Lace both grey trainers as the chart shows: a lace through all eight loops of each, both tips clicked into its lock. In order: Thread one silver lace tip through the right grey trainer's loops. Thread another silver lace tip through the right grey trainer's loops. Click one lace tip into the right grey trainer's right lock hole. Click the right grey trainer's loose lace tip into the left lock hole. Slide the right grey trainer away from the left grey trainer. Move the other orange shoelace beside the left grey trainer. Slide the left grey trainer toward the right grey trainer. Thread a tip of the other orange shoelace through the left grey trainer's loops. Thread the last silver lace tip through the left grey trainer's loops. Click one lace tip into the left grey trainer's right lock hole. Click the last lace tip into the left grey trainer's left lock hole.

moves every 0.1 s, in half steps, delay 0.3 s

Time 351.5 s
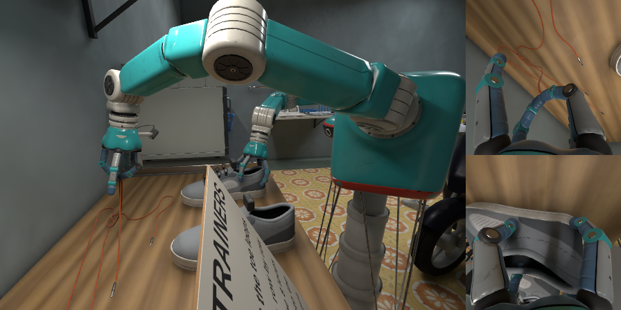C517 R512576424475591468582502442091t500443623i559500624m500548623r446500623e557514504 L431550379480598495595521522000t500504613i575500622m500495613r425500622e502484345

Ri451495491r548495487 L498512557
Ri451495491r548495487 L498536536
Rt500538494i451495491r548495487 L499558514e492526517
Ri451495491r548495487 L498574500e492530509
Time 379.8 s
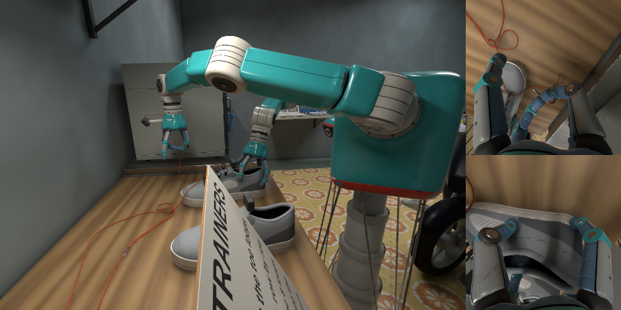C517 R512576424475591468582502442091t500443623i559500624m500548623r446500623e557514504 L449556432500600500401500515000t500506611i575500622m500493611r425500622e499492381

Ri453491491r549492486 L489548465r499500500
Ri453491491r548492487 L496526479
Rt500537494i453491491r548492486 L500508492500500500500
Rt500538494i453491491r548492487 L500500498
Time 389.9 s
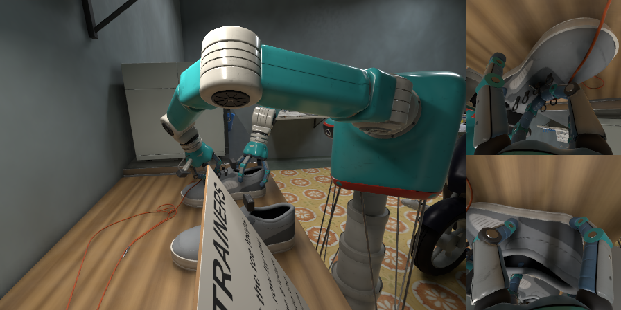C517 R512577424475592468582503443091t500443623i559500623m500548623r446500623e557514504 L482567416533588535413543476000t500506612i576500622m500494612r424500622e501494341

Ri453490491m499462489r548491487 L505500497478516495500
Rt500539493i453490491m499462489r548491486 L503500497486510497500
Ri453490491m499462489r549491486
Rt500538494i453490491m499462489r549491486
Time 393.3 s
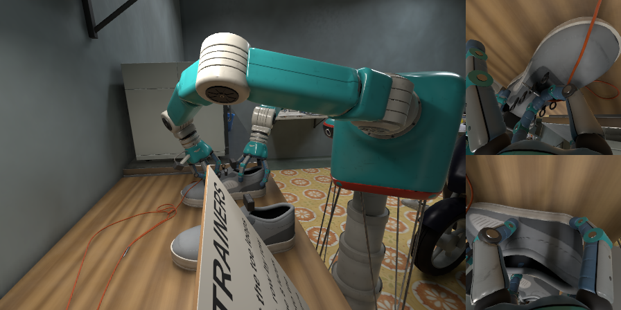C517 R512576424475591468582502443091t500443623i559500623m500548623r446500623e557514505 L482568417541590513412542480000t500504614i596500609m500495615r406500611e498493355

Ri453490491m499462489r548491486 Lt500483484i495500504m500524477r506500504
Ri453490491m499462489r548491486 L500496498t500487488i495500504m500519484r506500504
Ri453490491m499462489r548491486 L501494496t500489491i495500504m500516488r506500504
Ri453490491m499462489r548491486 L504494493i494500504r506500504
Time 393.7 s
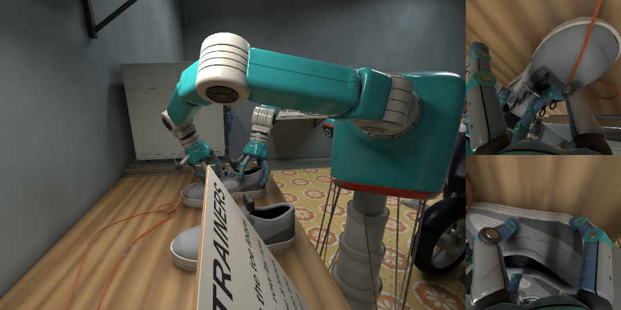C517 R512576424475591468582502443091t500443623i559500623m500548623r446500623e557514505 L482568417541590513412542480000t500503613i592500612m500496613r409500613e498493355

Ri453490491m499462489r548491486 L504496491i494500504m500517487r506500503
Ri453490491m499462489r548491486 L504496489i494500504r506500503
Ri453490491m499462489r548491486 L504496489i494500503r505500503
Ri453490491m499462489r548491486 Li495500503r505500502
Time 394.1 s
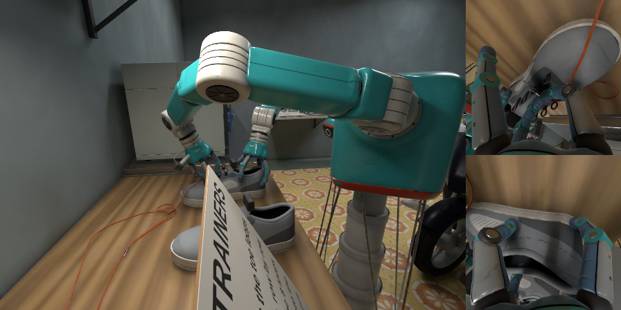C517 R512576424475591468582502443091t500443623i559500623m500548623r446500623e557514505 L482568416541590513412542480000t500503613i586500616m500496614r417500618e498493354

Ri453490491m499462489r548491486
Ri453490491m499462489r548491486 Li497500502
Ri453490491m499462489r548491486 Li498500501
Ri453490491m499462489r548491486 Li499500500
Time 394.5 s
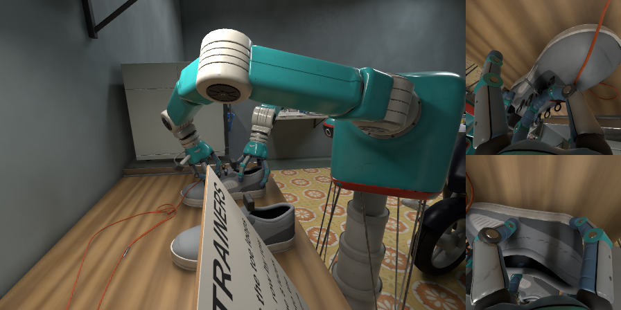C517 R512576424475591468582502443091t500443623i559500623m500548623r446500623e557514505 L482568415541591513412542480000t500503614i580500620m500496614r423500621e498492352

Ri453490491m499462489r548491486
Ri453490491m499462489r548491486
Ri453490491m499462489r548491486 L502498500502502500500t500493492i505500497m500511490r494500498
Ri453490491m499462489r548491486 L500498502504504501500t500503496i511500493m500500495r487500493
Ri453490491m499462489r548491486 L496488501498504500500t500509497i514500491m500492497r484500491
Ri453490491m499462489r548491486 L493480496494502499500t500509499m500490499r487500491
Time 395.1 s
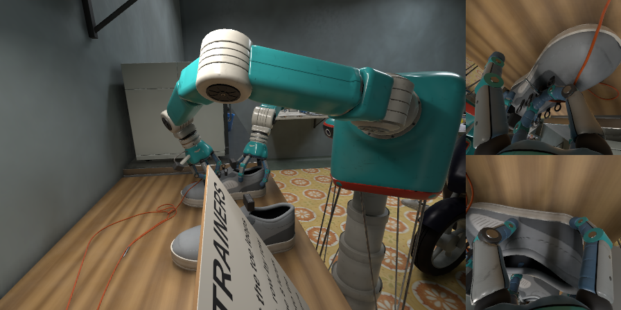C517 R512576424475591468582502443091t500443623i559500623m500548623r446500623e557514505 L482568415541590513412542480000t500504613i579500620m500496614r423500621e498492352

Ri453490491m499462489r548491486 L498484479505500503500t500507500i508500494m500492499r490500492
Ri454490491m499462489r548491486 L508496465522500505500t500503500i506500495m500496500
Ri454490492m499462490r549491487 L512510472523500505500m500499500
Ri453490491m499462489r548491486 L512516492518500504500t500499500
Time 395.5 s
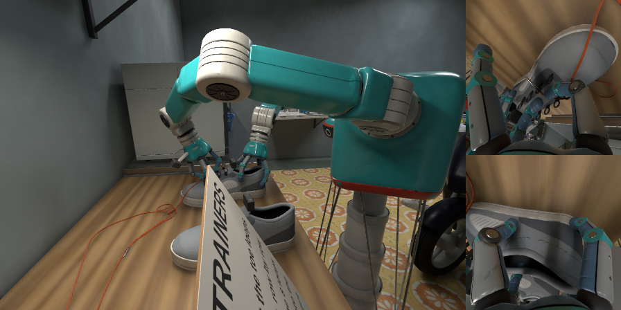C517 R512576424475591468582502443091t500443623i559500623m500548623r446500623e557514505 L481566414541591511411542482010t500512611i591500612m500489611r408500612e498492353

Rt500537494i453490491m499462489r548491486 L509512504
Rt500538494i454490491m499462489r548491486 L503504503
Ri454490491m499462489r548491486
Ri453490491m499462489r548491486
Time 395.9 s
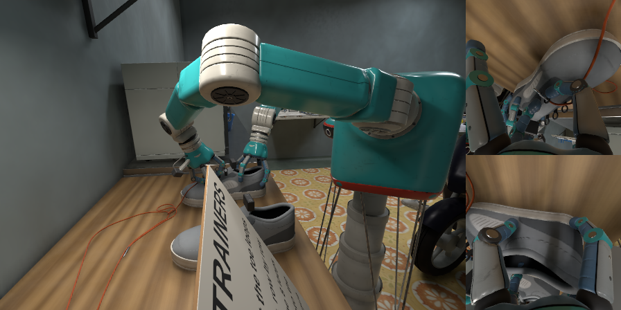C517 R512576424475591468582502442091t500443623i559500623m500548623r446500623e557514505 L483568411538589524410542487014t500513611i596500609m500486611r404500608e500493343

Ri453490491m499462489r548491486 Lt500501501
Ri454490491m499462489r548491486
Ri454490491m499462489r548491486
Ri454490491m499462489r548491486 L503498503t500501502
Ri453490491m499462489r548491486 L503498505t500497501m500503500
Rt500537494i453490491m499462489r548491486 Lt500496501m500504501
Ri454490491m499462489r548491486 Lt500495500m500504500
Ri454490491m499462489r548491486 Lt500495500m500505500
Ri454490491m499462489r548491486 Lt500494500m500505500
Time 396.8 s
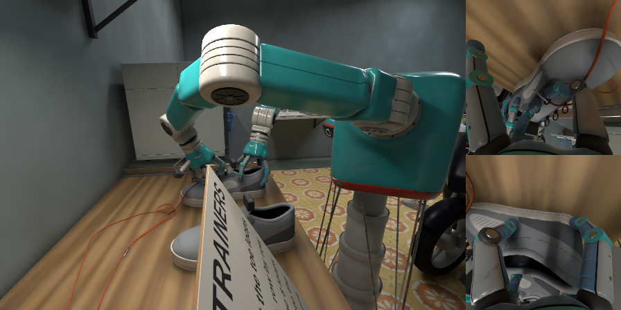C517 R512576424475591468582502442091t500443623i559500623m500548623r446500623e557514505 L483568411538589524410541487012t500512611i596500608m500487611r404500608e500493342

Ri454490491m499462489r548491486 L503498503t500494499m500505500
Ri454490491m499462489r548491486 Lt500496496i499500501m500505496r501500501
Ri453490491m499462489r548491486 Lt500490490i497500503m500515486r503500503
Ri454490491m499462489r548491486 Lt500485484i495500504m500522477r505500504
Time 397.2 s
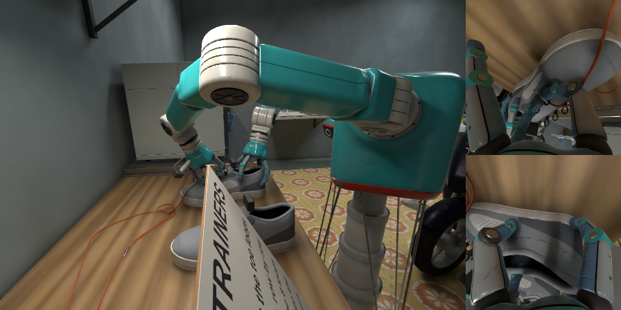C517 R512576424475591468582502442091t500443623i559500623m500548623r446500623e557514505 L483569411538589524410542487003t500508612i596500608m500492612r404500608e500493342

Ri454490491m499462489r548491486 Lt500485485i495500504m500522477r505500504
Ri454490491m499462489r548491486 Lt500484486i495500504m500523477r505500504
Ri454490491m499462489r548491486 L504498501t500486489i495500504m500520481r505500504
Ri454490491m499462489r548491486 L506498493t500489492i494500504m500518485r506500504
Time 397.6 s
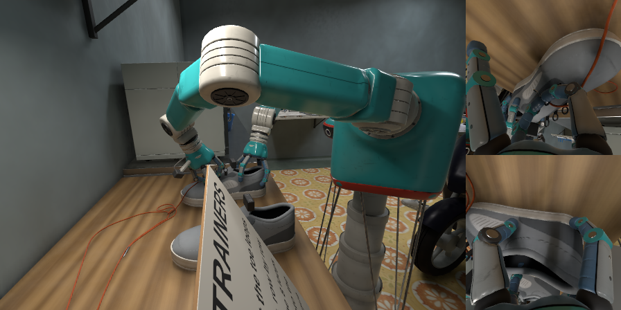C517 R512576424475591468582502442091t500443623i559500623m500548623r446500623e557514505 L483569411538589524410542487000t500505610i593500611m500493610r407500611e500493342

Ri453490491m499462489r548490486 L507498485t500491493i494500504m500514488r506500504
Rt500538494i453490491m499462489r548490486 L508494481500500502500t500494495m500511491
Ri453490491m499462489r548490486 L507488479497500505500t500496498i498500501m500507495
Rt500537494i453490491m499462489r548490486 L508478473494500509500t500498499i501500499m500505497r499500499
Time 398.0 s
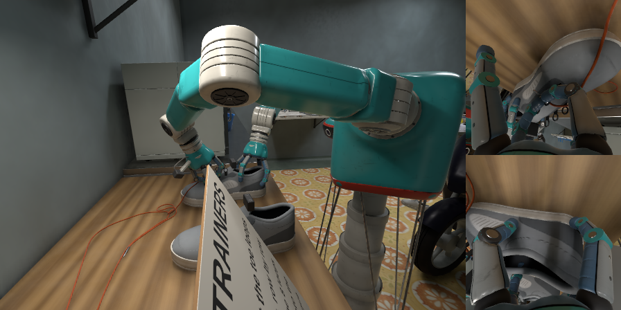C517 R512576424475591468582502442091t500443623i559500623m500548623r446500623e557514505 L484569410538589525410542487000t500505610i586500616m500493611r413500616e501493341

Ri453490491m499462489r548490486 L508468463489502512500t500497498m500506496
Ri454490491m499462489r548490486 L505458450478510516500t500496497m500507494r499500499
Rt500538494i453490491m499462489r548490486 L498452442467520520500t500495497i500500501m500508494
Rt500537494i453490491m499462489r548490486 L488444440460530524500t500494496i499500501m500509493r501500501
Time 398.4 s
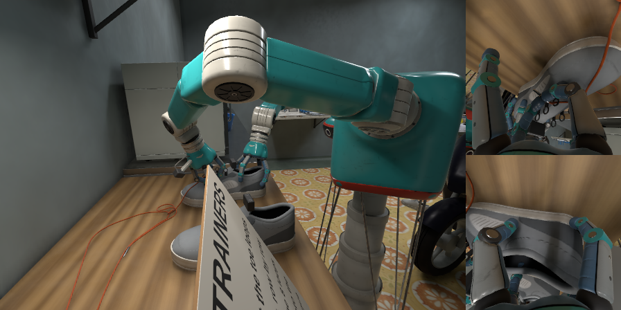C517 R512576424475591468582502442091t500443623i559500623m500548623r446500623e557514505 L485567406535591523409538486000t500506611i584500618m500493611r416500618e503491338

Ri454490491m499462489r548490486 L480438440455538527500m500510492
Ri453490491m499462489r548490486 L471428445456544532500t500493495i502500499m500511491e515450516
Ri453490491m499462489r548490486 L463418451459548536500i501500499m500512491r499500500
Ri453490491m499462489r548490486 L458412458465550540500t500492494i501500499m500512490
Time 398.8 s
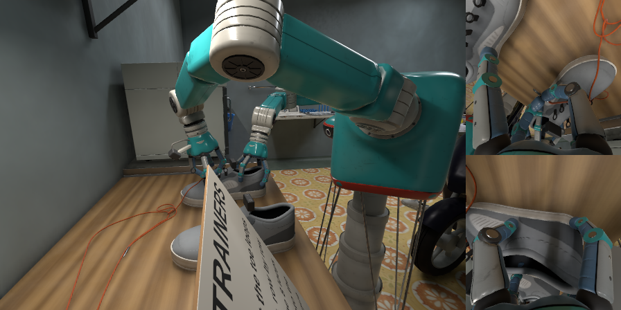C517 R512576424475591468582502442091t500443623i559500623m500548623r446500623e557514504 L483556392519598494402519495000t500506611i585500617m500493611r415500617e507480336

Rt500538494i454490491m499462489r548490486 L453410461469548540500i502500499m500513489r499500499
Ri454490491m499462489r548490486 L453408461472544535500i499500500m500514488r497500498
Rt500537494i453490491m499462489r548490486 L453408463477540530500t500491493i498500501m500515487r498500499
Ri453490491m499462489r548490486 L452406465483532521500t500492494i497500502m500514489r502500501e528480473
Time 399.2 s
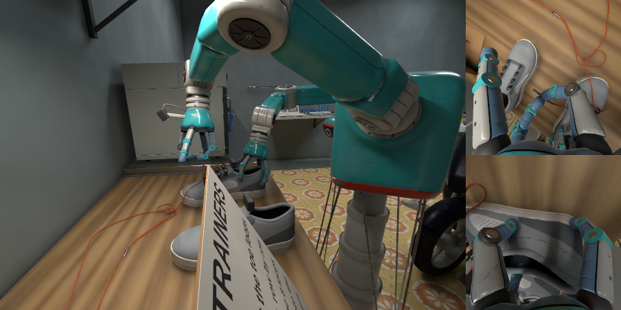C517 R512576424475591468582502442091t500443623i559500623m500548623r446500623e557514504 L475541382490594468403498524000t500506611i585500617m500493611r414500617e511473336

Ri453490491m499462489r548490486 L454404468489524514500i495500503r502500502
Ri453490491m499462489r548490486 L453400470489522512500i494500503r503500502
Rt500538494i454490491m499462489r548490486 L453404470492522510500i496500502m500514488r504500502
Ri453490491m499462489r548490486 L462424476493530505500i496500502r503500502
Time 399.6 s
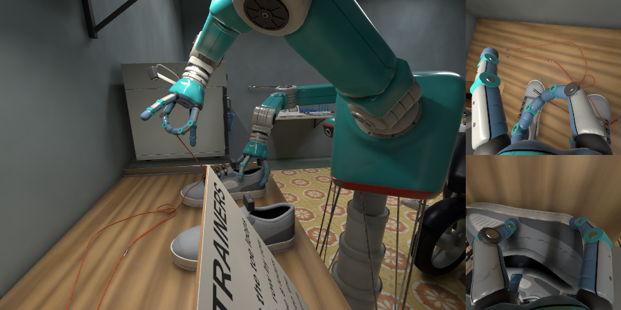C517 R512576424475591468582502442091t500443623i559500623m500548623r446500623e557514504 L464522374459583461416483552000t500506611i585500617m500493611r413500616e517468330

Rt500537494i453490491m499462489r548490486 L476454487493540494500i496500502r503500502
Ri453490491m499462489r548490486 L503508507492558478500r503500502
Ri453490491m499462489r548490486 L526558524492578461500r501500501
Rt500538494i454490491m499462489r548490486 L541592536491590449500e504524474
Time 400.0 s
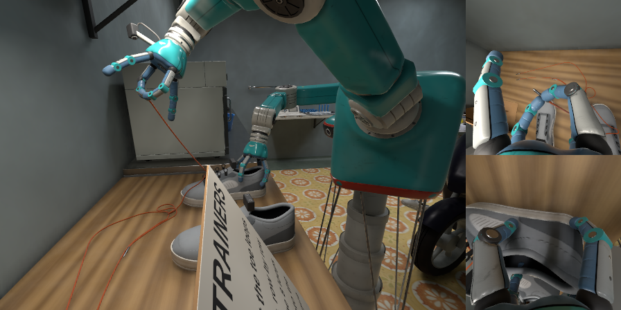C517 R512576424475591468582502442091t500443623i559500623m500548623r446500623e557514504 L453501368446577466431483570000t500506611i579500620m500493611r417500619e521466325

Ri454490491m499463489r548490486 L548606541492596443500t500490492m500516485r498500499e494522490
Rt500537495i453490492m499463490r548490487 L550610545492598441500t500489491m500519482r497500498e480522506
Ri453490492m499463490r548490487 L546608545491594445500t500487489m500521479e466522523
Rt500538494i453490491m499463489r548490486 L530600549492588453500t500486487m500522476e453520545
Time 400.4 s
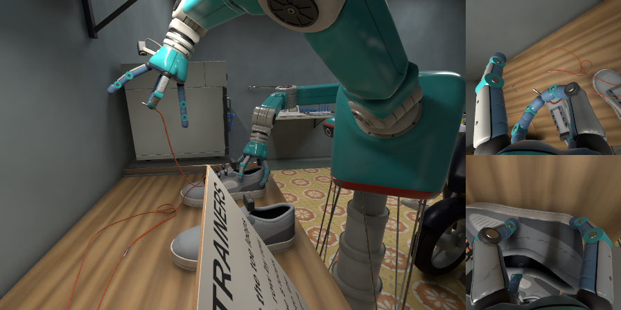C517 R512576424475591468582502442091t500443623i559500623m500548623r446500623e557514504 L458512373455588487471500596000t500506611i576500622m500493611r418500620e522470320

Ri453490491m499463489r548490486 L510588557493580464500t500486488i499500500m500522478e445522564
Ri454490491m499463489r548490486 L482574566496566479500m500522477e442526578
Rt500537494i453490491m499463489r548490486 L460564571498554491500t500489491i498500501m500518482r499500499e445530584
Ri453490492m499463490r548490487 L449558575500548498500t500493495m500514488e448536589
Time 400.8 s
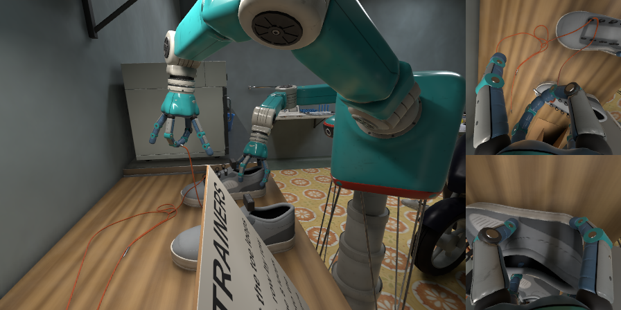C517 R512576424475591468582502442091t500443623i559500623m500548623r446500623e557514504 L468538385493600500547503588000t500505611i576500622m500493611r417500619e512476329

Ri453490491m499463489r548490486 L445556576500546500500t500492494m500515487
Rt500538494i453490491m499463489r548490486 L445554576500544500500t500490492i501500500m500518484r497500498
Ri453490491m499463489r548490486 L444558578500544500500t500488490m500520481
Rt500537494i453490491m499463489r548490486 L448562571500536502500t500487488i501500499m500522477
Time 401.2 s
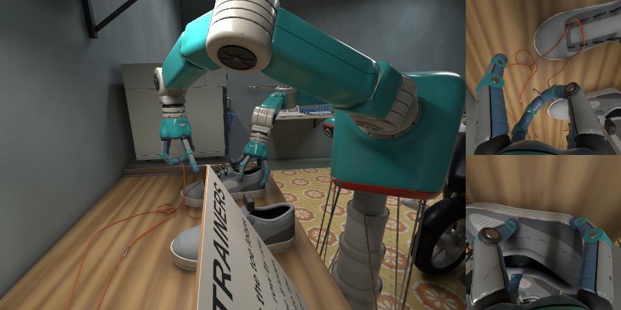C517 R512576424475591468582502442091t500443623i559500623m500548623r446500623e557514504 L461551398500600500575500566000t500506611i574500622m500493611r419500620e504481343

Ri454490491m499463489r548490486 L455562558500524502500t500485486m500523474
Ri454490491m499463489r548490486 L469548538502512502500t500484485m500525471
Ri454489491m499463489r548490486 L483532521
Ri453489491m499463489r548490486 L492512509t500485487m500524474
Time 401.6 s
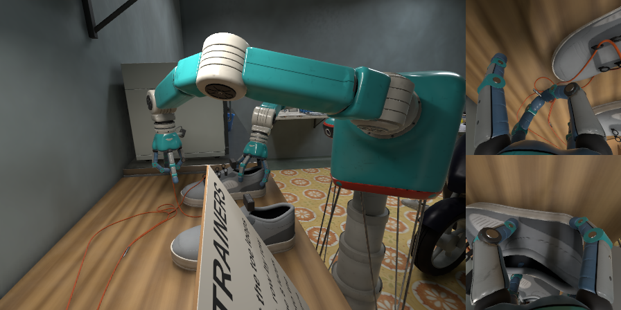C517 R512576424475591468582502442091t500443623i559500623m500548623r446500623e557514504 L448566416501600499592500539000t500505611i575500622m500493611r419500620e496497368

Ri453489491m499463489r548490486 Lt500489491i498500501m500520480
Ri453489491m499463489r548490486 Lt500493495m500515486r498500499
Rt500538494i454489491m498463489r548490486 L502498498i499500501r497500498
Ri454489491m498463489r548490486 L502500498
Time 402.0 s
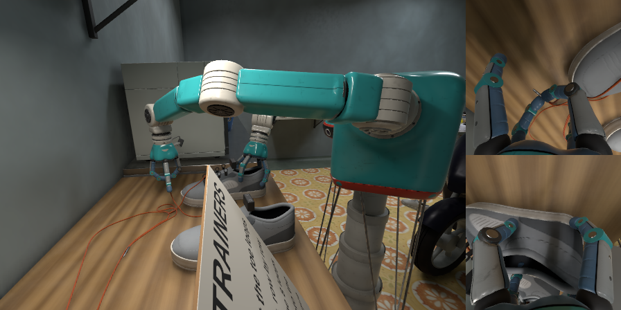C517 R512576424475591468582502442091t500443623i559500623m500548623r446500623e557514504 L444572421500600500593500536000t500505611i575500622m500493612r419500620e496502373

Rt500537495i453489492m498463490r548490487 L502512498i501500500
Ri453489492m498463490r548490487 L500528498
Rt500538494i453489491m498463489r548490486 L500546500
Ri453489491m498463489r548490486 L502556500
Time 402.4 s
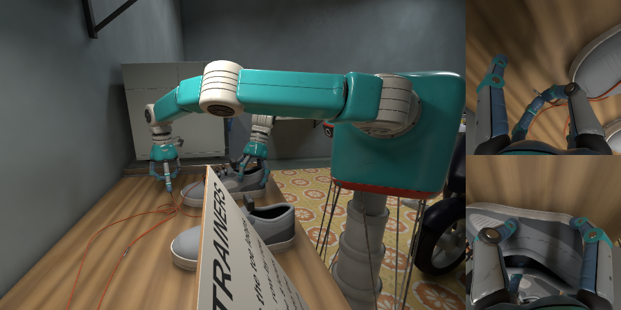C517 R512576424475591468582502442091t500443623i559500623m500548623r446500623e557514504 L444573421500600500593500536000t500505611i574500623m500493612r419500620e496502373

Rt500537494i453489491m498463489r548490486 L502546498
Ri454489492m498463490r548490487 L502526498t500495497m500512490
Ri453489492m498463490r548490487 L502510500500502500500t500498499m500504497r499500499
Rt500538494i453489491m498463489r548490486 Lt500501500m500499500r499500500
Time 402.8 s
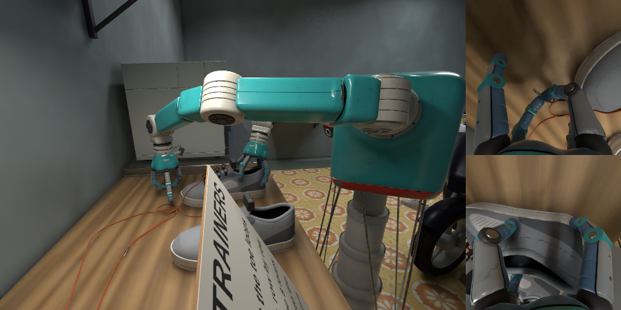C517 R512576424475591468582502442091t500443623i559500623m500548623r446500623e557514504 L444583421500600500593500536000t500505611i575500623m500493612r419500620e495509375

Ri453489491m498463489r548490486 L500498500500500500500t500502500m500498500
Rt500537494i454489491m498463489r548490486 Lt500504500m500497500r499500499
Ri454489492m498463490r548490487 Lt500505500m500495500
Ri453489491m498463489r548490486 L502496498t500507500i507500497m500495500r492500495
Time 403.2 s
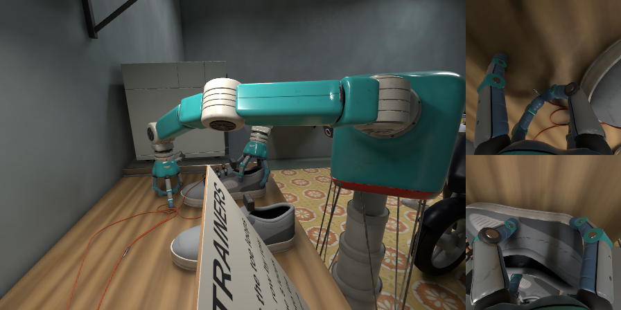C517 R512576424475591468582502442091t500443623i559500623m500548623r446500623e557514504 L444586421500600500594500535001t500506612i575500623m500492612r420500620e496510375

Rt500538494i453489491m498463489r548490486 Lt500505500i516500491r489500493
Ri453489491m498463489r548490486 Li515500491
Rt500537495i454489492m498463490r548490487 Li514500490r495500496
Ri454489492m498463490r548490487 L502498498i508500494m500500499r497500497
